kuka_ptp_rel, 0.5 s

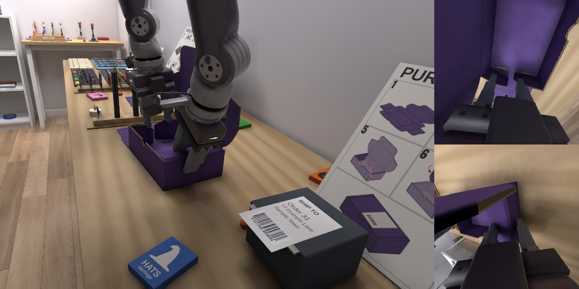R joints 2 63 -4 104 54 34 -59, 453 -105 62, -6 46 -89, 10 -88 -46, 43. L joints -14 37 33 91 -12 12 -59, 454 102 69, 13 1 -99, -99 -10 -13, 44. Torso joints 815. Base. Camera 267 -588 318, 42 81 -40, 90 -44 6

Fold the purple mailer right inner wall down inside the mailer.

R: PTP_REL {A1 -12.01, A2 -0.19, A3 -2.43, A4 2.49, A5 -49.80, A6 -14.73, A7 58.13}
R: GRIP(19.0)
L: PTP_REL {A1 -0.07, A2 0.18, A3 -0.13, A4 -0.18, A5 0.06, A6 0.19, A7 -0.01}
L: GRIP(44.4)
